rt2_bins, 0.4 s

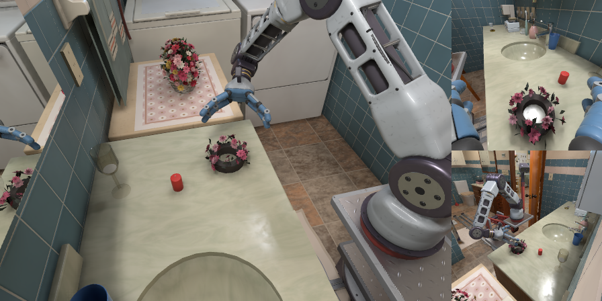R 630 -356 144, 36 86 -37, 92 -38 1, 126, tips 18 -95 132, 18 95 133, -18 95 133, -18 -95 133. Base. Camera 772 238 612, -13 -71 -69, -98 22 -3

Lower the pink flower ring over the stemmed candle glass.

0 128 126 126 130 129 125 0 128 128 128 128 128 128 128 128 128 128 128 128 128 128 128
